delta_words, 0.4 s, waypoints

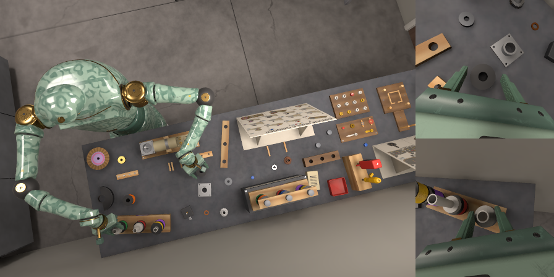R -441 1269 -302, 28 84 -46, -85 0 -53, 44. L -28 1361 -16, 35 85 -38, -73 0 -68, 74. Base. Camera 1405, 1 99 12, 100 -1 0

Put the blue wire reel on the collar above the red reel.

R down 39 tipaway 0 close 10 L right 1 down 27 tipaway 0 B500500500
